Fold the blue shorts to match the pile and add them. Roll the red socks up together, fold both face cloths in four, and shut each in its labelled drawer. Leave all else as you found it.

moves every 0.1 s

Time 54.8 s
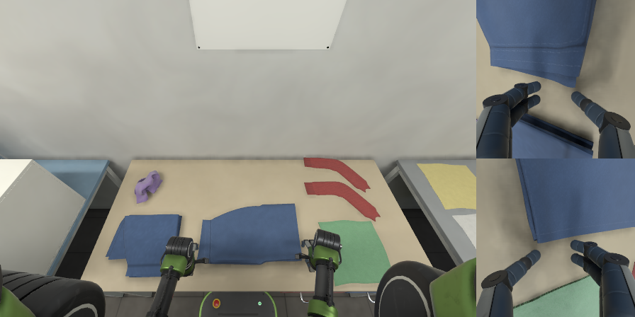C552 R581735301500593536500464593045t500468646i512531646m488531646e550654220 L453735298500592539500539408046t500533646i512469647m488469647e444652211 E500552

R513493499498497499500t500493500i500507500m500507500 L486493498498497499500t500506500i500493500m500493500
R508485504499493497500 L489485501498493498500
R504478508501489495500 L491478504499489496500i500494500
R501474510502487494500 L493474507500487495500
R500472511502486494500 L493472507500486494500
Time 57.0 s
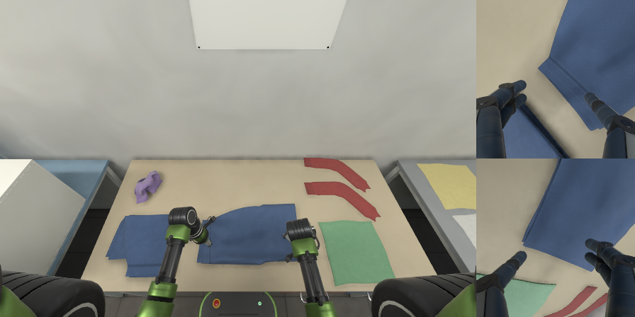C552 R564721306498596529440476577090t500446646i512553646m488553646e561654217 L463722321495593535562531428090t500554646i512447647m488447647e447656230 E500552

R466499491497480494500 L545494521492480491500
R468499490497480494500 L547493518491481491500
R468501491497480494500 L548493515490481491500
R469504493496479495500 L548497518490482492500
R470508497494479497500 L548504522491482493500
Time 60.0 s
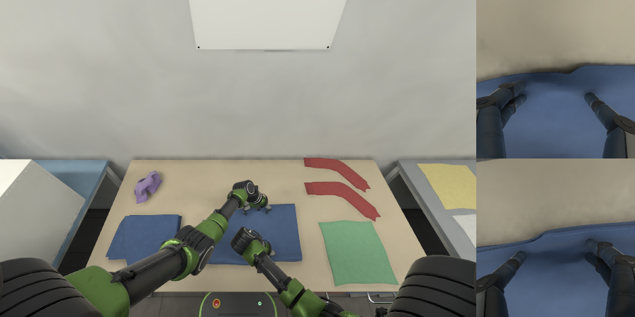C552 R525737299499600501400499503090t500446646i512553646m488553646e563657237 L527737351500600499600500497090t500554646i512447647m488447647e471644284 E500552

R500500499500499500500
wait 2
L499499499
R499500500
R499501500 L499501499
R499502499 L499502499
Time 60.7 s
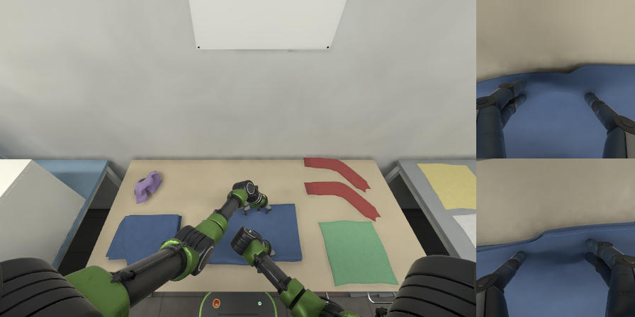C552 R525737299499600500400499502090t500446646i512553646m488553646e563657237 L527738351500600500600500497090t500554646i512447647m488447647e471644284 E500552

R500503499 L500502499
R500503499 L500502499
R500503499
R500503499 L500501499
L499501499
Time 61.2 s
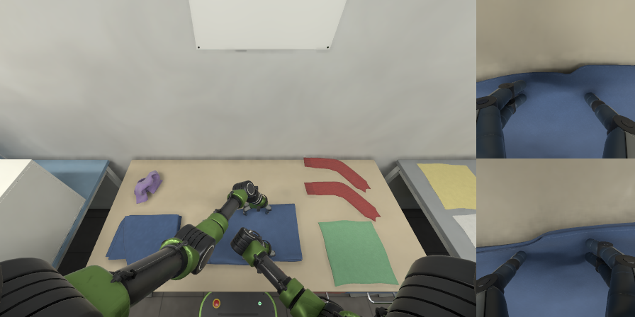C552 R525739299499600500400499502090t500446646i512553646m488553646e562657238 L527739351500600500600500497090t500554646i512447647m488447647e471644284 E500552

L499502499
R499501499
R499502499
L500502499
hold
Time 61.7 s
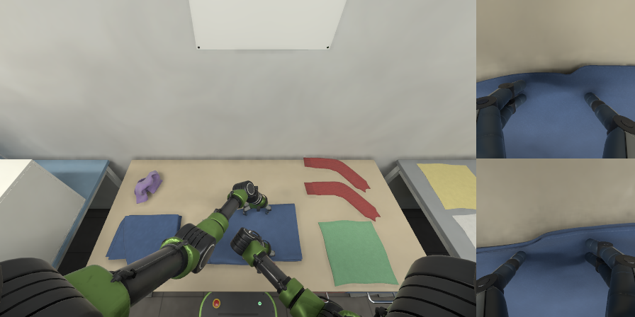C552 R525739300499600501400499502090t500445645i512553646m488553646e562657238 L527739351500600500600500497090t500554646i512447647m488447647e472644285 E500552

hold
Rt500501500
hold
Lt500500499
Ri500500501
Rm500501501
Rt500505500i500495500m500495500 Lt500495500i500504500m500505500
R500502499i500496500 L499502498t500493501i500505500
Rt500506500i500496500 Lm500506500
Rt500506500i500495500m500495500 L499502498500500500500i500505500m500506500
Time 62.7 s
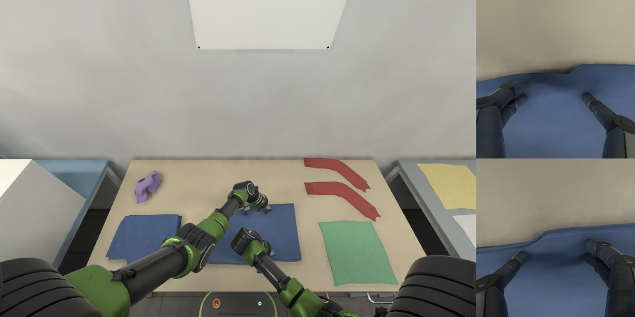C552 R525739300499600501400499502084t500449645i512550647m488550646e562657238 L527739351499600500600501497082t500549645i512449646m488449646e472643285 E500552

Rt500507500m500495500 Li500505500
Rt500520499i500485500m500484500 Lt500488499i500509500m500510500
Rt500531495i500476498m500475498 Lt500476497i500518500m500518500
Rt500525496m500479498 Lt500472495i500521498m500522499
R501502499t500514498i500484498m500485498 Lt500475494i500522497m500523497
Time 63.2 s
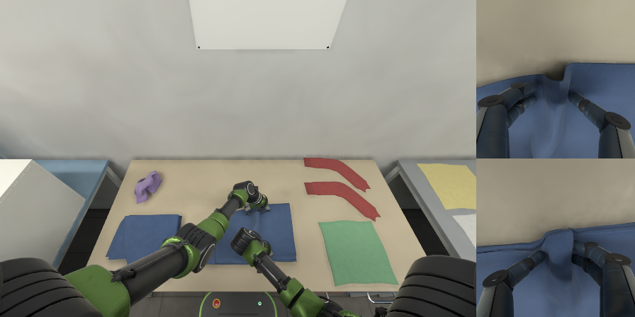C552 R525739300499600501400499502034t500478642i512529645m488528645e562657238 L527739351499600500600501497039t500524642i512468645m488468645e472643285 E500552

R501502499i500491499m500491499 L499503498t500484496i500517497m500518497
Rt500501502i500495501m500495501 L500502499t500494500i500509499m500510499
Rt500499502 Lt500500503i500503501m500504501
Rt500498502i500499501m500499501 L500501499t500503503i500500502m500501502
R501503498 Lt500503503i500499502m500500502
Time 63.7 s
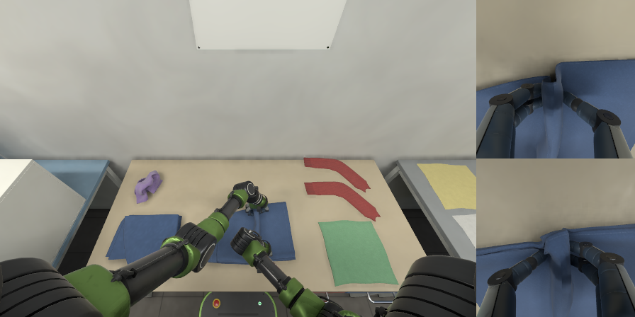C552 R525739300499600501400499502028t500478644i512524646m488523645e562657238 L527740351499600500600501497020t500517643i512480645m488479645e472643286 E500552

R501503499 L499503499
Rt500497501i500501501m500501501 L499503499t500505502i500497501m500498501
Rt500493501i500504501m500505501 Lt500510502i500493501m500494502
Rt500491501i500506501m500508501 L499502499t500513502i500490502m500491502
Rt500491501i500507501m500508501 Lt500512501i500491501m500490501
R500502498t500493501i500507501m500508501 Lt500511501i500492501m500490502
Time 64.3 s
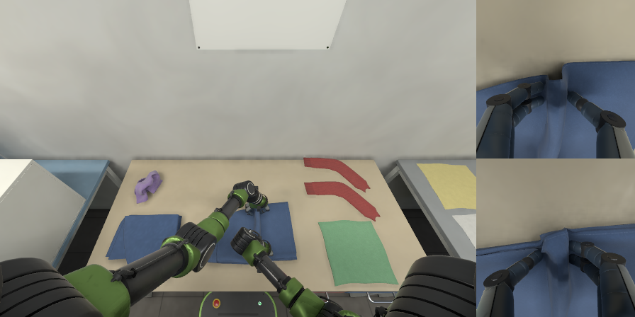C552 R525739300499600501400499502038t500471645i512527646m488527646e562657238 L527739352499600500600501497037t500528645i512473646m488474646e472643286 E500552

R500502498t500494501i500506501m500507501 Lt500508501i500493501m500491502
Ri500506501m500506501 Lt500506501i500494501
Rt500502501i500498501m500498501 L499503497t500498500i500502500m500501501
Rt500504501m500496501 Lt500495500i500505500m500504500
Rt500505500i500496500 L499503497
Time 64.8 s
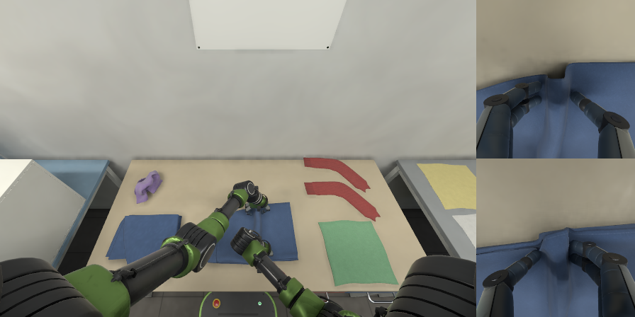C552 R525739300499600501400499502043t500469646i512529647m488529647e562657238 L527739352499600500600501497044t500532646i512471647m488471646e472643286 E500552

Rt500506500i500495500m500495500 Lt500495500i500505500m500505500
Rt500506500i500495500m500495500 L499502498t500495500i500505500
Rt500502500i500499500m500499500 Lt500495500
Rt500512496i500492498m500491498 L499503498t500489497i500508498m500507498
R501502498t500522492i500484496m500483495 Lt500478492i500516495m500516495
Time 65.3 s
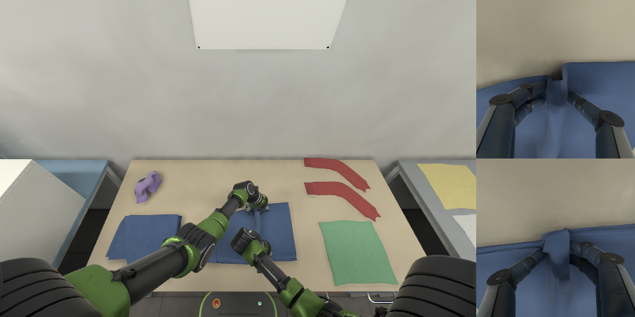C552 R525739300499600501400499502026t500479644i512523645m488522646e562657238 L527739351499600500600501497025t500521644i512479646m488479645e472643285 E500552

Rt500527488i500479493m500478492 L499502498t500473488i500522492m500522493
Rt500523489i500480493m500480493 Lt500477489i500519493m500519494
R500502499t500518492i500483494m500483494 L499501499t500484493i500515495m500515495
Lt500484493i500515495m500515495
Ri500484494m500483493 L499502499
Rt500518491i500484494m500483493
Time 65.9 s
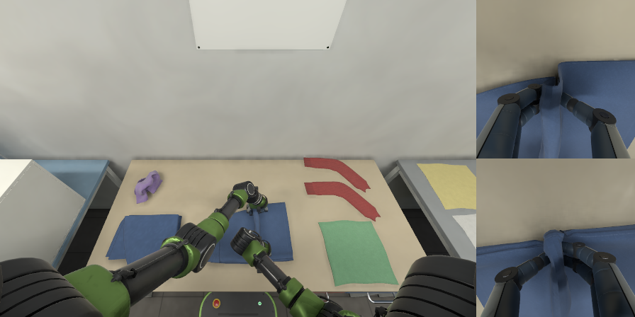C552 R525739300499600501400499502006t500490641i512513644m488513644e562657238 L527740351499600500600501497003t500509640i512489643m488489643e472643286 E500552

Rt500517492m500484494 Lt500486494i500513495m500513495
Rt500516493i500486495m500485494 Lt500488495i500511496m500511496
R501503498t500517491i500484494m500484493 Lt500486494i500513496m500513496
Rt500519490i500483493m500482492 Lt500482491i500516494m500516494
Lt500481490i500517493m500517493
Li500518492
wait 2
R501495498500500501500 L499494498
R501486498499501503500 L499486498
R501479498499501505500 L500478499
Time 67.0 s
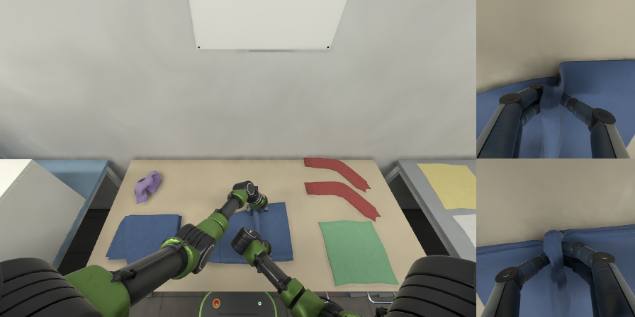C552 R525739300498600501400498502005t500490641i512513644m488512644e563657237 L527739351499600499600501497002t500509641i512490644m488490644e471644284 E500552

R500474498499501506500i500483493m500482492 L500473499501499499500t500480490m500517492
R501472498500500508500 L500470499501500500500
R501470498500499510500t500520490 L500469498
R502469499501499512500 L501468499500500502500t500480489i500518492m500518492
R502469499500498513500i500482493m500481492 L501468499
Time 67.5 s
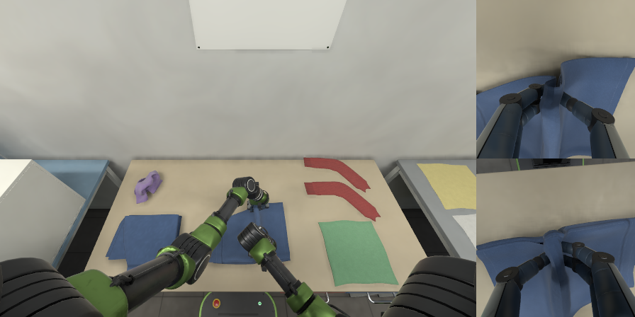C552 R526727299486599500401486502005t500491641i512513645m488513645e567656231 L527727351499600500600501497002t500509641i512490645m488490644e469647279 E500552

R502469500501498513500i500481492 L501468500500500502500
R502469500500498513500t500520489m500480491 L500469499500500502500
R503470499500497511500 L499470499500499503500
R503471500500495508500 L499471499500498503500
R504472500500493506500 L498471500500498503500
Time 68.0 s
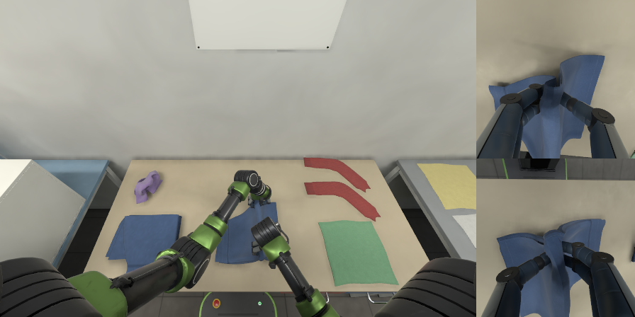C552 R526715300470595499405470499005t500491641i512513645m488512645e568655225 L527715351496600500600504498002t500509641i512490645m488490645e468648277 E500552

R504472500500492506500 L498472500500497503500
R504472500500492506500 L497472500500497503500
R504472500500492506500 L497472500500497503500
R504473500499492505500i500480491 L497472500500497503500
R505473500499492505500 L497472500500497503500
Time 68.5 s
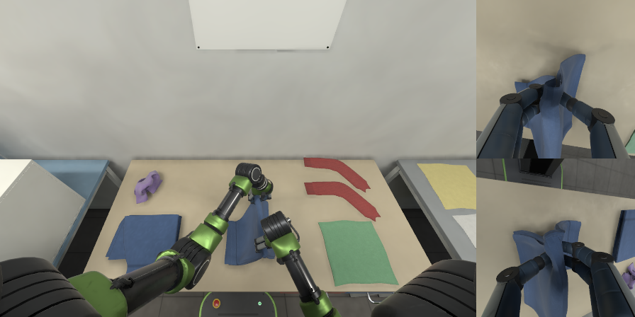C552 R528704300463593495408462489004t500491641i512513645m488512645e567655222 L526704351492600500600508502002t500509641i512490645m488490645e468648276 E500552

R505474502500490502500 L493473500499494503500
R507476503501487499500 L489475500499491503500
R508477505502485496500 L485477500499489503500
R508478505502484495500 L484478499500488503500
R508478505502483495500 L483478499500488502500
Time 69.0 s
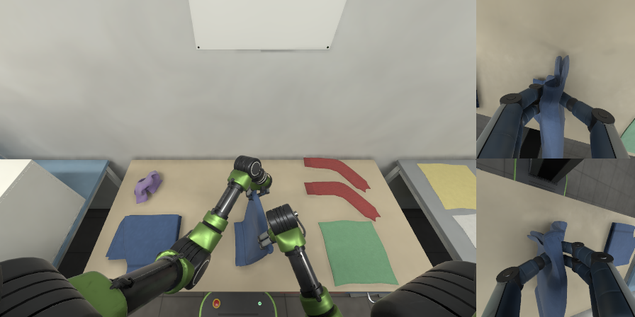C552 R531694301465593489411463473004t500491641i512513645m488512645e565655224 L522694351488599498598512513002t500509641i512490645m488490645e468649276 E500552

R508478504502483495500 L484478499500488502500
R509477505502483495500t500520489 L483478499499488502500
R508478505502484495500 L483478498499487503500
R503482504502484496500 L479482495499487503500i500518491
R498487503502485497500 L476486491499487502500
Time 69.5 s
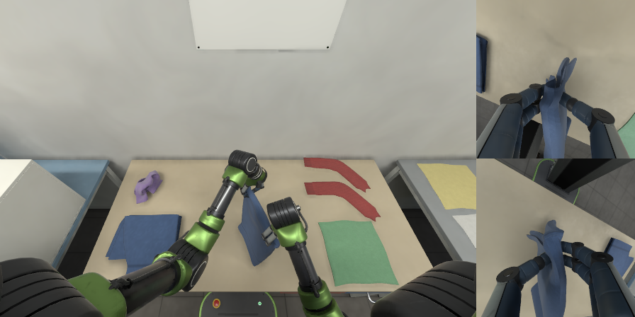C552 R534687303473595485417469454004t500491641i512513645m488512645e564656228 L516687351486599496595515528002t500509641i512490645m488490645e466649275 E500552

R494490503502485497500 L472490487499487502500
R493491503502486498500 L471491486499488502500t500480489
R492492502501486498500m500480491 L470492485499488502500
R492493502501487499500 L472493486499488502500
R494495501501490499500 L480495490
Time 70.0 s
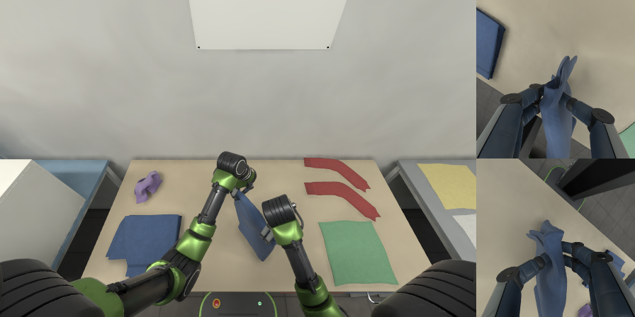C552 R532683305480596482427473438004t500491641i512512645m488512645e564656231 L505683347484598492588518544002t500509641i512490645m488490645e461652269 E500552

Lt500480489m500519491
Rm500480490 L495498497500498501500
Rt500521489
hold
hold
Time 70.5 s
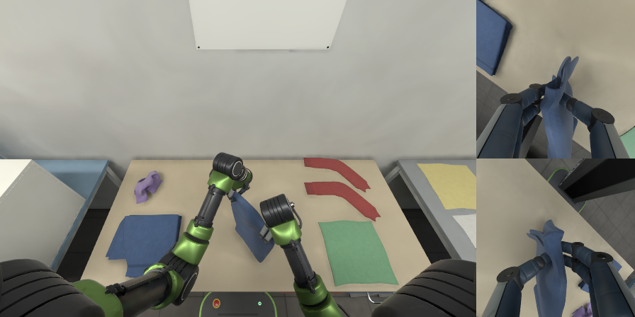C552 R531682305482597482431474433004t500491641i512513645m488512646e564656231 L501682345484598490585519549001t500508641i512490645m488490645e460653268 E500552

hold
Rm500479490
R499499498
hold
hold
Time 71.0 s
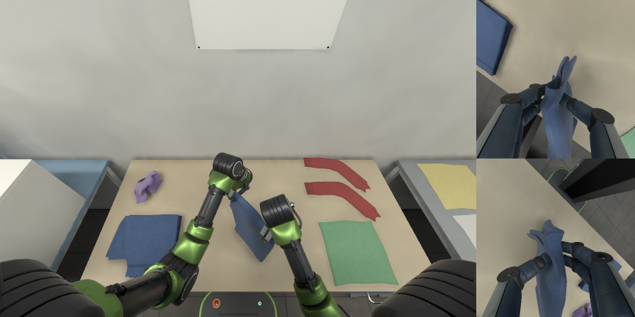C552 R531682305481597482431474433004t500492642i512513645m488512646e564656231 L501682345484598490585519549001t500508641i512490645m488490645e460653268 E500552

hold
hold
R497497500500495500500 L491497495499496500500
R495495501501491499500 L482495491499492501500
R493493502501488499500 L474493487499489502500
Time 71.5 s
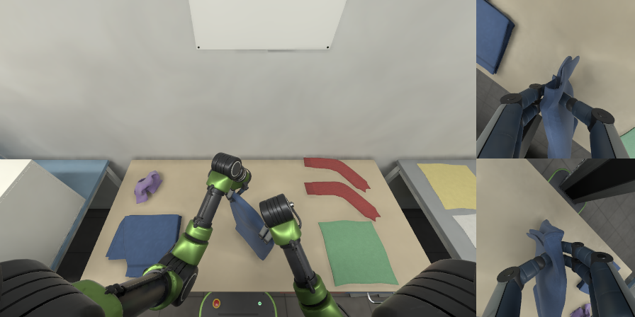C552 R531682305482597481433474430004t500492642i512513645m488512646e563656232 L499682344484598489583520552001t500508641i512490645m488490645e459653267 E500552

R492492502502486499500 L471492486499488502500
R492492502502486499500 L470492485499488502500
R492492502502486499500 L471492485499487502500
R491494500501487499500 L473494483499488502500
R489496498500488499500 L476496480499490502500
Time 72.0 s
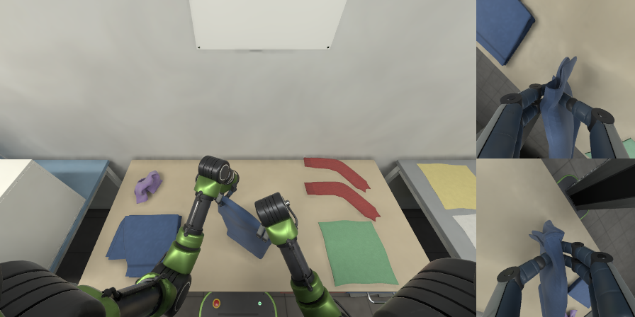C552 R528679306487597481446477419003t500492642i512513645m488512646e563657234 L489679339483598486574522564001t500508641i512490645m488490645e455655261 E500552

R488497496500489500500 L478497478498491502500
R488498495500490500500 L478498477498491501500
R488498495500490500500 L478498477498491501500
R488498495500490500500 L478498476499492501500
R487498495499489501500 L479498476499492502500
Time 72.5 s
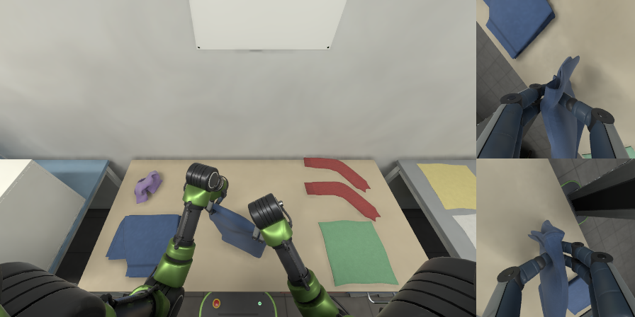C552 R523678305491597479460477411003t500492641i512513645m488512646e563657236 L479678330484597481564525573001t500508641i512490645m488490645e452657253 E500552

R487498495499489501500 L479498476499492502500
R487498495499489501500 L479498477498491502500
R487498495500490500500 L479498477498491501500
R487498495500490500500 L479498477498491501500
R488498495500490500500 L479499476498492501500
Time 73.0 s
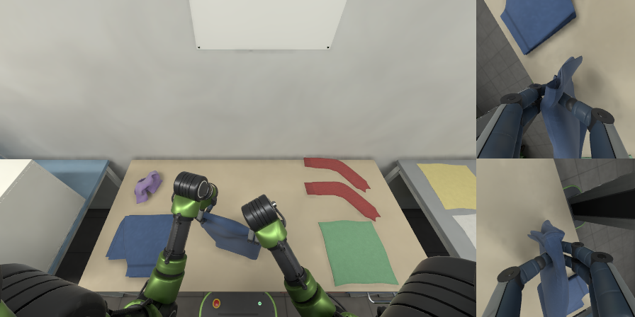C552 R518678304494597477473476407003t500492641i512513645m488512646e562657237 L471678321485596477555527579001t500508641i512490645m488490645e449657244 E500552

R488498495500490500500 L479498476498492502500
R488498495499490501500 L479498476498492502500
R487498492499491501500i500480491 L481498475498492502500
R488499490498492501500 L483499473499493501500
R488499487497493500500 L485499471499494501500
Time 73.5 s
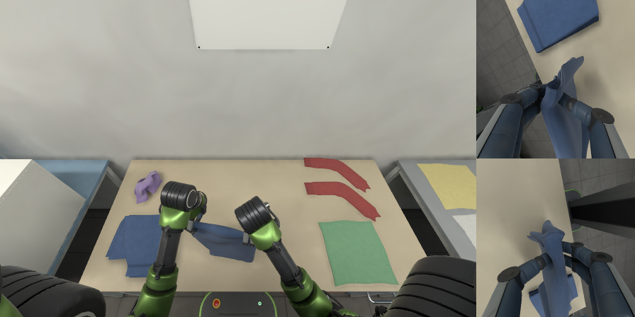C552 R513677302496597475484475404003t500492641i512512645m488512646e562657239 L463677312486595474546530584001t500508641i512490645m488490645e447657235 E500552

R488499486497494500500 L486499470499494501500
R487499486497494500500 L486499470498494501500
R487499486497495501500 L486499471498494501500
R487499486497495501500 L486499471498495501500
R487499485496494501500 L486499471498495501500
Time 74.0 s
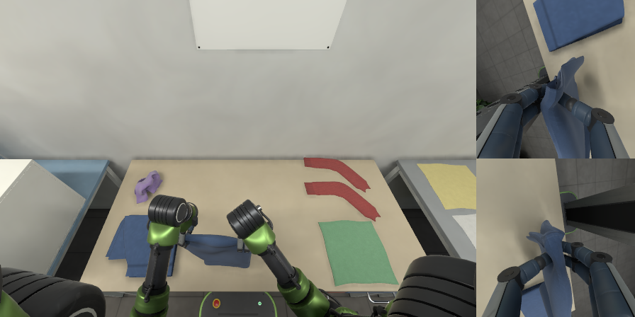C552 R508677296498596471493471405003t500492641i512512646m488512646e561657240 L457677300487595471538532587001t500508641i512490645m488490645e445655224 E500552

R487499485496494500500 L485499470498495501500
R488499486497494500500 L486499471498495501500
R492499490 L490499479499496501500
hold
R499499497 L498499495
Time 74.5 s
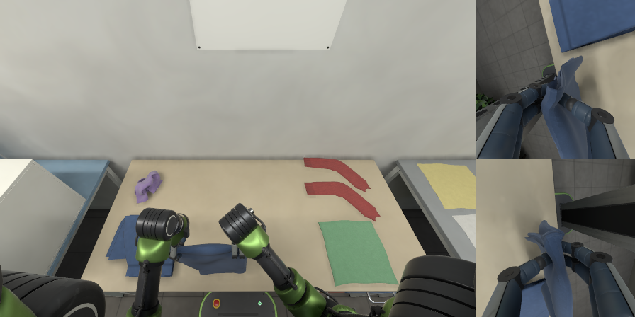C552 R504677292500595468499468405003t500492641i512512646m488512646e560657241 L452677291488594468532534588001t500508641i512490645m488490645e445653214 E500552

hold
hold
hold
hold
hold
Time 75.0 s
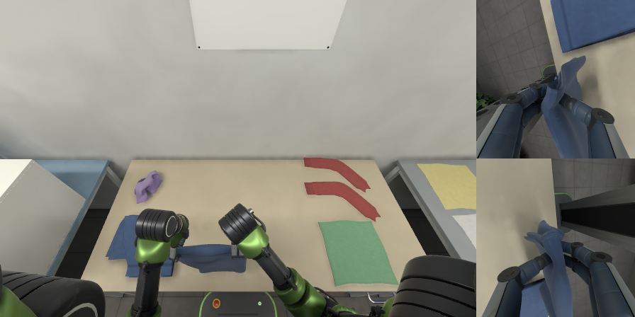C552 R503677292500595467500467405003t500492641i512512646m488512646e560657241 L452677290488594468532534588001t500508641i512490645m488490645e445652213 E500552

hold
hold
hold
hold
hold
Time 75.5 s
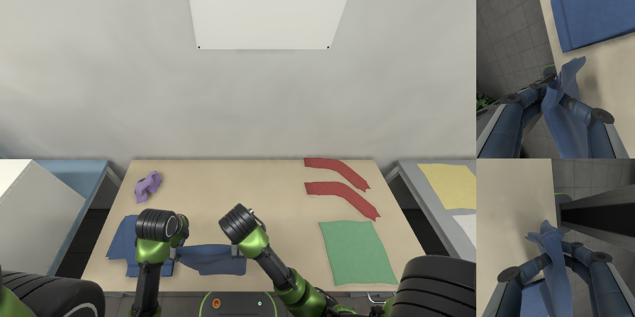C552 R503677292500595467500467405003t500492641i512512646m488512646e560657241 L452677290488594468532534588001t500508641i512490645m488490645e445652213 E500552

hold
hold
hold
hold
hold
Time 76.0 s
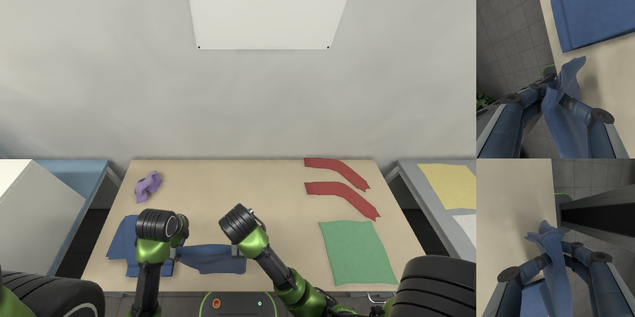C552 R503677292500595467500467405003t500492641i512512646m488512646e560657241 L452677290488594468532534588001t500508641i512490645m488490645e445652213 E500552

hold
hold
hold
hold
hold
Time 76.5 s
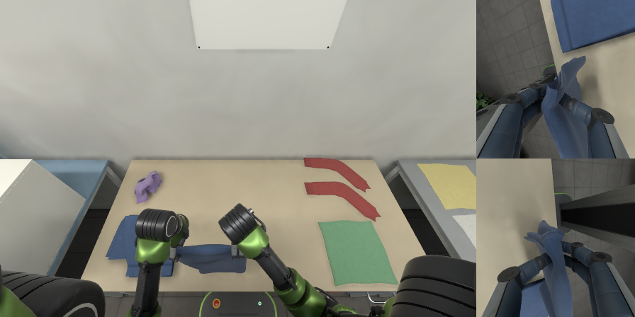C552 R503677292500595467500467405003t500492641i512512646m488512646e560657241 L452677290488594468532534588001t500508641i512490645m488490645e445652213 E500552

hold
hold
hold
hold
B499504500
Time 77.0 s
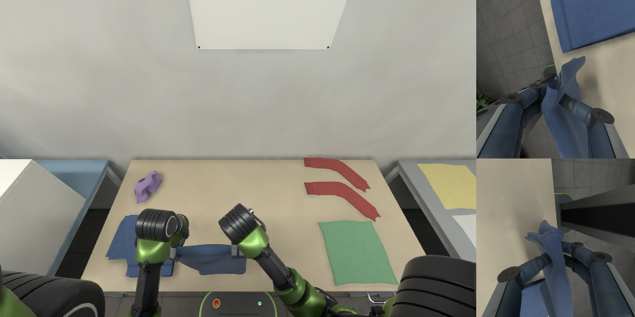C552 R503677292500595467500467405003t500492641i512512646m488512646e560657241 L452677290488594468532534588001t500508641i512490645m488490645e445652213 E500552

B497512500
B495522500
B494532500
B492541500
B490548500
